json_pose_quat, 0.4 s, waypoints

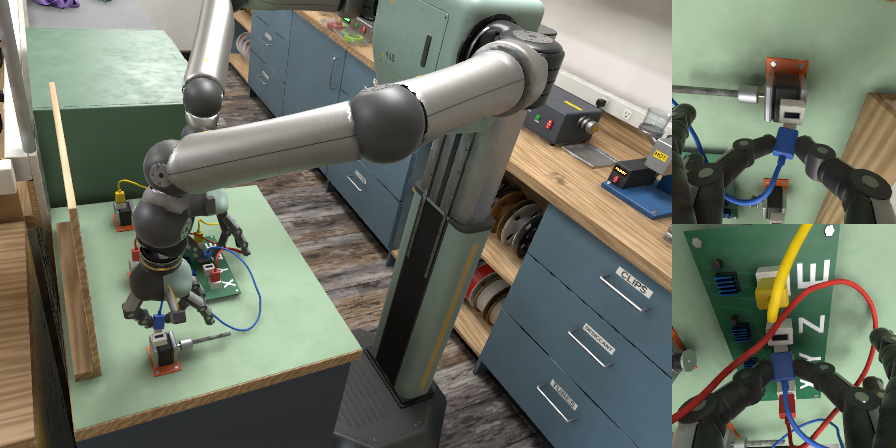R 531 5 49, 1 26 -96, -100 0 -1, 12, tips 0 -17 145, 23 77 145, 0 14 146, -23 77 146. L 663 199 83, 1 -18 -98, 100 1 1, 13, tips 0 17 145, 23 -79 145, 0 -13 146, -23 -78 145. Base. Camera 769 858 755, -44 -70 -56, -89 44 15
{"right": {"position": [0.531, 0.005, 0.049], "rotation": [0.098, -0.701, 0.701, 0.089], "gripper": 0.012, "thumb": [0.000, -0.017, 0.145], "index": [0.023, 0.077, 0.145], "middle": [0.000, 0.014, 0.146], "ring": [-0.023, 0.077, 0.146]}, "left": {"position": [0.663, 0.199, 0.083], "rotation": [0.070, 0.701, 0.708, -0.061], "gripper": 0.013, "thumb": [0.000, 0.017, 0.145], "index": [0.023, -0.079, 0.145], "middle": [0.000, -0.013, 0.146], "ring": [-0.023, -0.078, 0.145]}, "base": [0.000, 0.000, 0.000]}

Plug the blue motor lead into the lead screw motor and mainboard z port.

{"right": {"position": [0.530, -0.006, 0.051], "gripper": 0.000, "thumb": [0.000, 0.000, 0.138], "middle": [0.000, -0.011, 0.134], "ring": [-0.023, 0.077, 0.145]}, "left": {"position": [0.663, 0.208, 0.083], "rotation": [0.069, 0.701, 0.708, -0.061], "gripper": 0.000, "thumb": [0.000, 0.003, 0.139], "index": [0.023, -0.078, 0.145], "middle": [0.000, 0.006, 0.137]}}
